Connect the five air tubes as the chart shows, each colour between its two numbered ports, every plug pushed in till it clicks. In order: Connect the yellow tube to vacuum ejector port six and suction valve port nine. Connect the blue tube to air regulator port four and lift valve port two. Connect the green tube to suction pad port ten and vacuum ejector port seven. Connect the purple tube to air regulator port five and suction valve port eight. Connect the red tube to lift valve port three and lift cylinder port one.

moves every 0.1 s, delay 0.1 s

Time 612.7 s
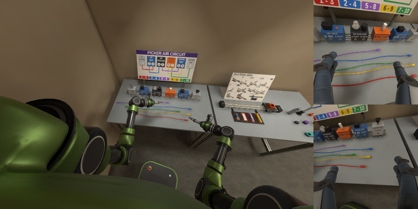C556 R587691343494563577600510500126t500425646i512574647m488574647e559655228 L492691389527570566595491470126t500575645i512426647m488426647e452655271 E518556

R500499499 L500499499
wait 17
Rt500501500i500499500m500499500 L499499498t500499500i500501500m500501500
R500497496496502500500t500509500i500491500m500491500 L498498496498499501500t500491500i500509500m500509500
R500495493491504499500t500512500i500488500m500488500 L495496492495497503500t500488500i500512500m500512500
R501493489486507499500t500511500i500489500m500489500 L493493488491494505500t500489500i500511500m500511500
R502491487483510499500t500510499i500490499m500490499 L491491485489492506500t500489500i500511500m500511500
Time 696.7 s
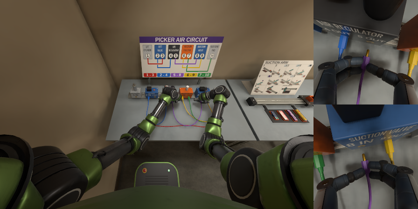C556 R594683380510594532599494488005t500490626i512513632m488513631e573644281 L534683380490594533599506513005t500509627i512487632m488486631e474638287 E500556

R499498509 L499498509
R499498510 L499498509
R499499510 L499499509
R499499509 L499499510
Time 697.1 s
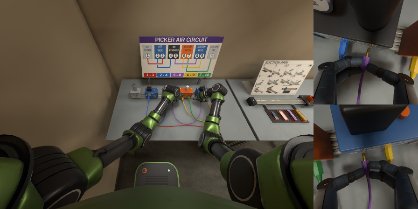C556 R594683383516593532598488488005t500490626i512513632m488513631e571643283 L534683384483593532598513514005t500509627i512487632m488486631e477634291 E500556

R499499510 L499499510
R499498511t500511494i500486492m500489494 L499499511
R499499513t500513492i500485491m500488493 L499499513t500488492i500514491m500512493
R500499513t500514491i500484490m500486492 L499499513t500486491i500516490m500514492
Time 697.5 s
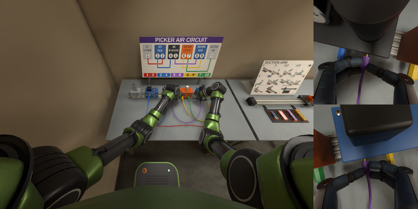C556 R594683387516594532598488488005t500491626i512513632m488513631e572642287 L534683387483593532598513513005t500509626i512487632m488486631e478631294 E500556

R500499513t500515490i500483489m500485491 L499499513t500485490i500517489m500515491
L499499512
hold
R500499505 L499498505
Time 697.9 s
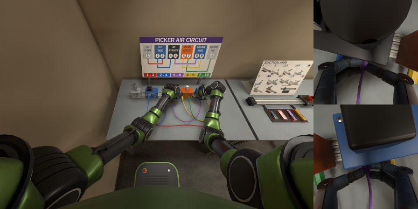C556 R594683389516594532598488488005t500491626i512513632m488513631e573640290 L534683390483593532598513513005t500508626i512486632m488486630e480629298 E500556

R500499501 L499499501
R500499499 L498499499
R500499497 L498499497
L498499497
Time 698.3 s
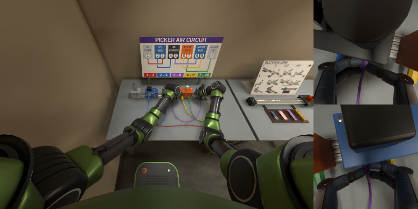C556 R594683388516593532598488488005t500491626i512513632m488513631e572641288 L534683389483593532598513513005t500508626i512486632m488486630e479630296 E500556

hold
R499499498
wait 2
Rm500486491
Rt500509494i500489492m500491493 Lt500492494i500512492m500510494
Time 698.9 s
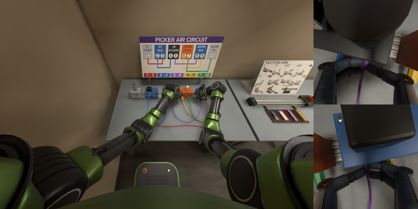C556 R594683387516593532598488488005t500491626i512513632m488513631e572641286 L534683387483593533598513513005t500509626i512487632m488486630e479631294 E500556

Rt500497501i500499497m500501498 Lt500504500i500501496m500500498
Rt500488503i500507498m500508499 Lt500512503i500493499m500494500
Rt500486504i500509499m500509500 Lt500514504i500491499m500492500
Rt500486504 Lt500513504m500492501
Rt500495502i500504501m500503501 Lt500505501i500496500m500496500
